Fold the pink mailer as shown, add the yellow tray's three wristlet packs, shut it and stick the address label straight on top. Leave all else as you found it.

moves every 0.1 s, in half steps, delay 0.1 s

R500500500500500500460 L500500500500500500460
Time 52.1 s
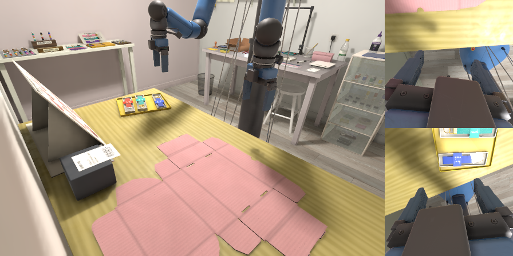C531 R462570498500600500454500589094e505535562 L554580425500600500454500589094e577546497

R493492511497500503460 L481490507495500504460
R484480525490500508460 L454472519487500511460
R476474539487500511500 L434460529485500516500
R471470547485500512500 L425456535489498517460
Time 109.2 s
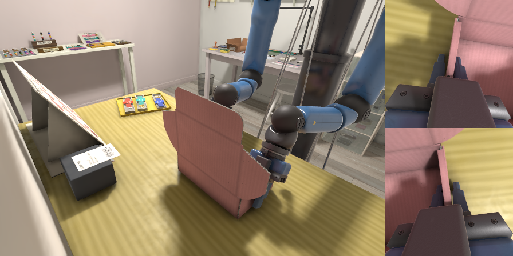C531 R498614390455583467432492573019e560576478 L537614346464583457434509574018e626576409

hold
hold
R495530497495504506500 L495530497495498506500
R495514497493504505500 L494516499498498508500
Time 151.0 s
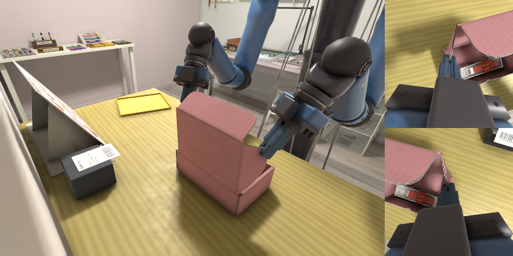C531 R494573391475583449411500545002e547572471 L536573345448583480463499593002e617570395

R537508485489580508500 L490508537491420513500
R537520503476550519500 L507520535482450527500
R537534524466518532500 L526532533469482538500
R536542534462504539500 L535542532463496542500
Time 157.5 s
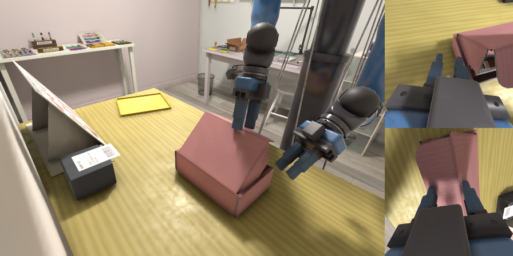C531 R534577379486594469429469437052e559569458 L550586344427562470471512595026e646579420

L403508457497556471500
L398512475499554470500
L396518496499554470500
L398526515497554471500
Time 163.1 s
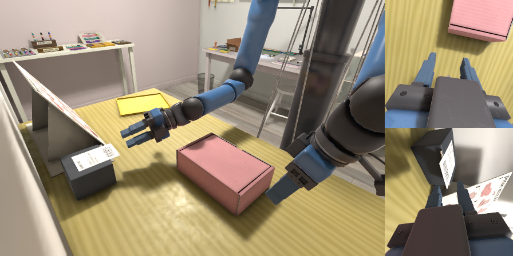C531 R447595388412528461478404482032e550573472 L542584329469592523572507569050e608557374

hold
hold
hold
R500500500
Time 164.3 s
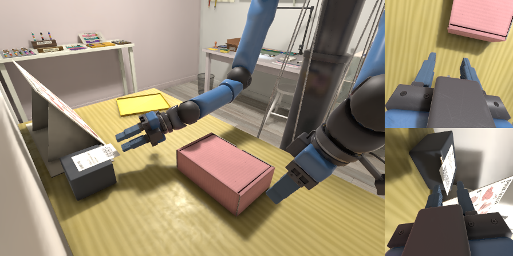C531 R443596384412527461478404482032e546571469 L542583329469592523572507569050e608557374

R478506486
hold
R502498501
hold
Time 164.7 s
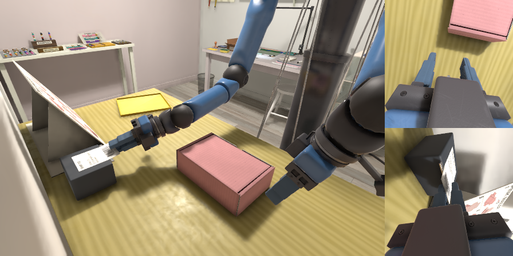C531 R439597381412527461478404482006e542568464 L542584329469592523572507569050e608557374

hold
R500498500
R500488500
R498472499
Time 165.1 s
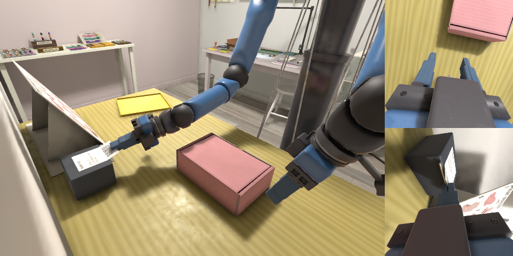C531 R439597381412527461478404482000e542568464 L542583329469592523572507569050e608557374

R496456495
R496442495
R497432492
R506430492
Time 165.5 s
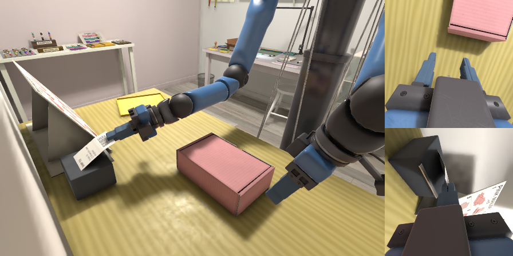C531 R438586380412527461478404482000e542568464 L542583329469592523572507569050e608557374

R542448501
R579476516500498500500
R601488523
R609490520
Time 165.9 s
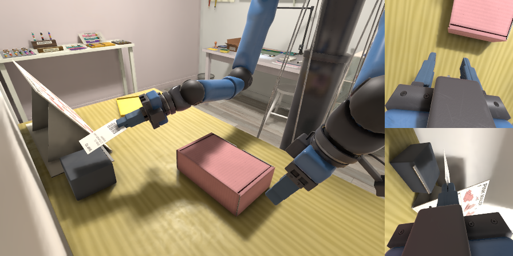C531 R450577382413527460478404482000e547571467 L542584329469592523572507569050e608557374

R615494517499500502500
R617500513499498502500 L499500506
R619504510 L500504536496498503500
R620506508 L500510570495498506500
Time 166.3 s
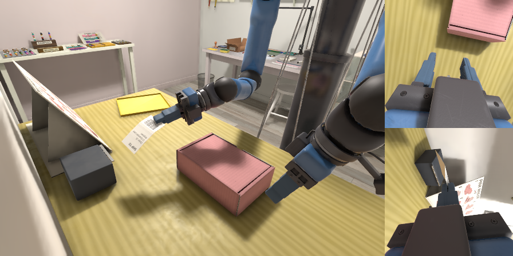C531 R476576385413527459479404482000e560576478 L542583330469592522572508569050e608557374

R622510507500500500500 L499524594499500502500
R621512502 L496536599505504496500
R616516497500498500500 L492550581508506493500
R609520493 L489558553510506489500
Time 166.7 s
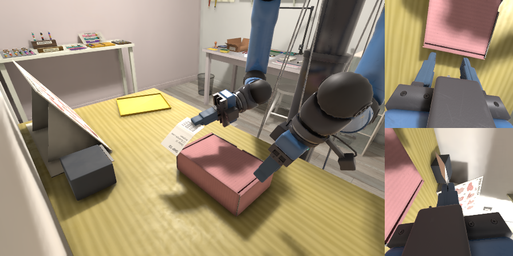C531 R502578386413527458479404482000e568578486 L542590350469592523573507568050e612566387

R604520491 L492546525
R592520491 L495528509
R556512495 L501512503
L502506501500502500500
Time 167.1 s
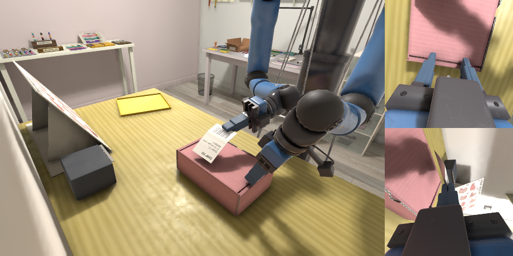C531 R524582384413527458479404481000e570578488 L540598355473593527574502567050e613567391

hold
R498502499500498500500
R498500499
hold
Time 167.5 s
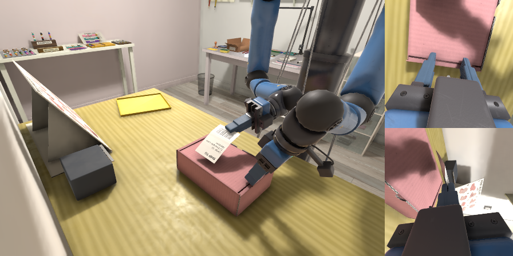C531 R524583384414527457479404481000e571578488 L540598356474593527575501566050e612567390

R500502500
R501518498
R503532499
R504532502
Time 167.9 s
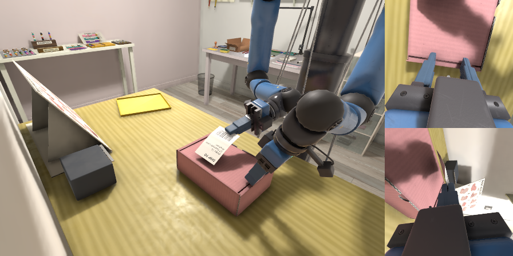C531 R524584384414527457479404481000e571578488 L540598356474593527575502566050e612567390

R504528505
R506526505
R506524505
R504524502
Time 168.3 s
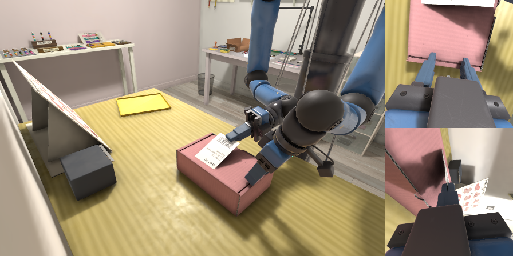C531 R525591385414527457480404482000e571578490 L540598356474593527575501566050e612567390

R502524501500500500510
R502514501500500500508
hold
R500500500
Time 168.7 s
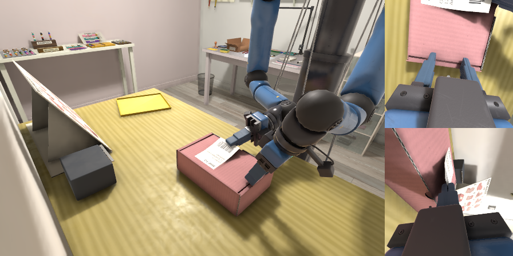C531 R526595386414526457480404482000e571578490 L540598356474593527575501566050e612567390

hold
hold
R500500500500500500507
R500498500
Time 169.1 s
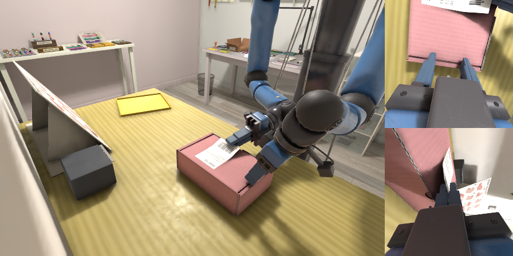C531 R526595386414527457479404482006e571578490 L540598356474593527575502566050e612567390

R504494502502500496500
R514492507508494484500
R527494514515486472500
R530492516517482466500
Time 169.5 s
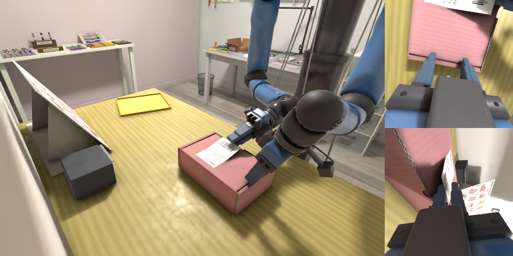C531 R528594387418536456472407477013e570578492 L540598356474593527575501566050e612567390

R529492513517482466500
R519496507511490479500
hold
hold
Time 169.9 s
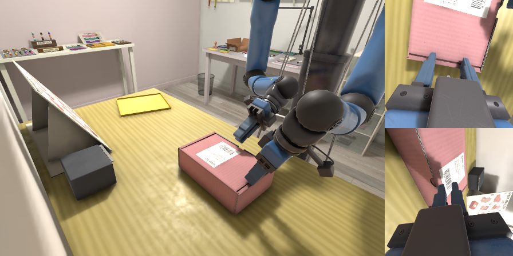C531 R534593389431555452458417464013e570579495 L540598356474593527575502566050e612567390

R498500499500500500500
hold
R498498499501500498487
R493490496504498493500
R484484492505496487500
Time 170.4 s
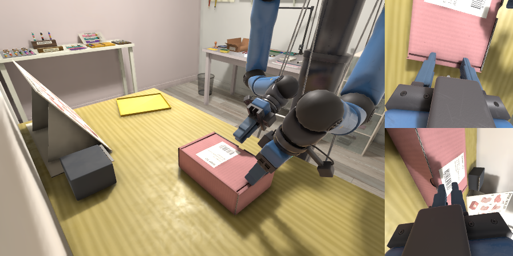C531 R533593389431555452458417464013e570579495 L540598356474593527575501566050e612567390

R476492490506496485500
R472504488508496484500
R477514488508496484500
R483522489507496486500
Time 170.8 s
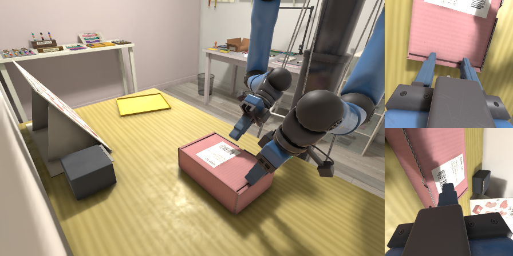C531 R529591387440565453450424459000e570578490 L540598356474593527575502566050e612567390

R490528493505498491500
R495530497
R498526499
R500516500
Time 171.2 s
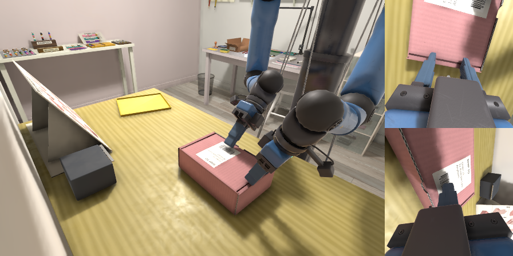C531 R526597386446571455445429455000e569578488 L540598356474593527575501566050e612567390

R496490495
R489474490
R477486479
R468512475
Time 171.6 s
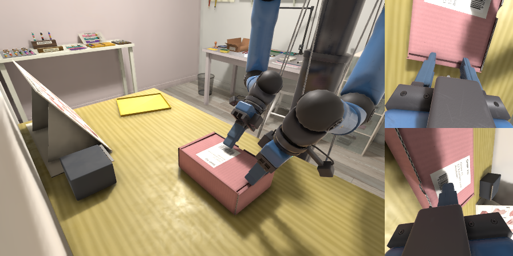C531 R525596385445570455446429455000e568578487 L540598356474593527575502566050e612567390

R478522482
R490516493
R496490495
R488474492
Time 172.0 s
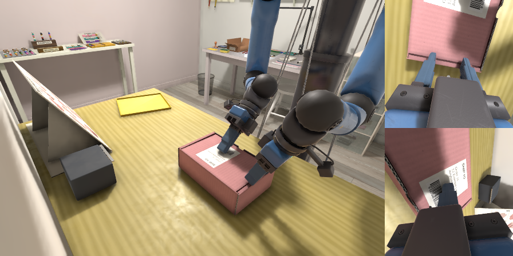C531 R520598381445571455445429455000e567578483 L540598356474593527575501566050e612567390

R474486480
R469512473
R478522482
R492516494
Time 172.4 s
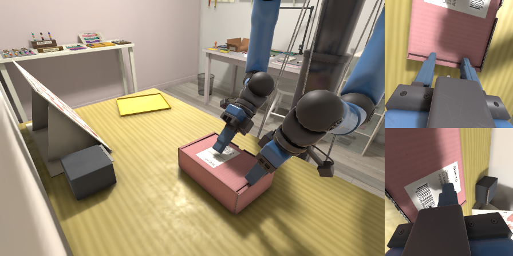C531 R516597377446571455445429455000e566577478 L540598356474593527575501566050e612567390

R496490495
R489472490
R477484479
R468514475
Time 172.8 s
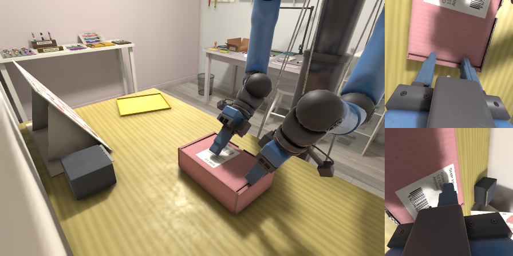C531 R514595375445570455445429455000e565576476 L540598356474593527575502566050e612567390

R478522482
R492516494
hold
R500508500
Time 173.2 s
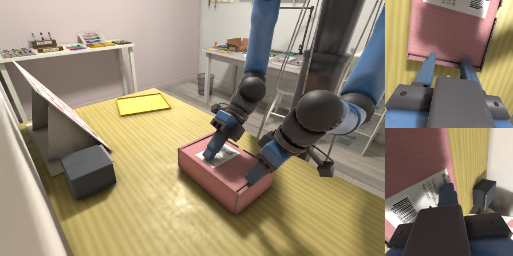C531 R509598372445570455445429455000e563575473 L540598356474593527575501566050e612567390

hold
hold
R498474517501502489500
R496442538502506479540 L503502499
R489430564501506476540 L506486497
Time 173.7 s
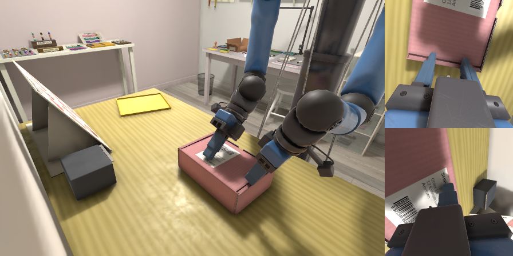C531 R509597372446571455445430455000e563575473 L540598356474593527575502566050e612567390

R483434590501506476540 L512466490498498504500
R477444610501506476540 L518450482492494512500
R473456619503506477540 L526446480486490518500
R470468619503506477540 L534450477485490519500
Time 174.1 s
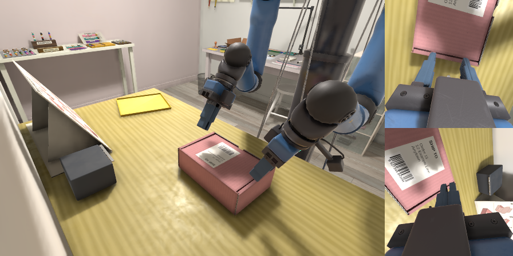C531 R505582391459581458430443458012e560576477 L543592353470592524573506568050e614568390

R471474613501506476534 L538456475489492517500
R472480603501506476500 L535466475491494513500
R477486585502506479500 L530474477493496510500
R488494550503504486500 L518486487495498504500
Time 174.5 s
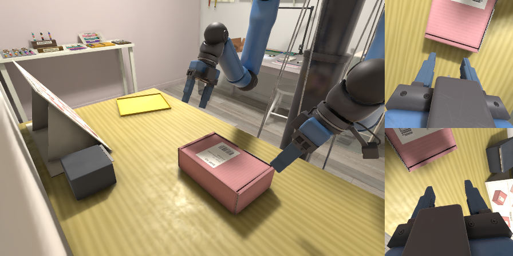C531 R499576416473587459419457461061e557577483 L551582348457589513567522571050e621571392

R495498518
hold
hold
hold
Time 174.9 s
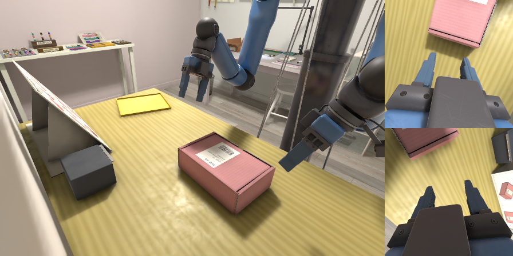C531 R497575422478589461415462462061e555576484 L553580346455588511565525571050e622571392

hold
hold
hold
hold
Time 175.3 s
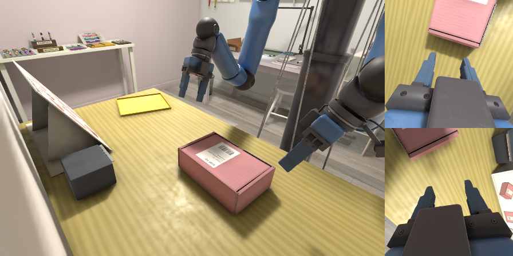C531 R497575422478589461415462462061e555576484 L553580346455589511565525571050e622571392

hold
hold
hold
hold
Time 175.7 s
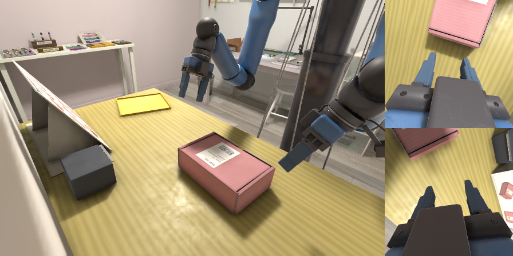C531 R497575422477589461415462462061e555576484 L553580346455589511565525571050e622571392

done
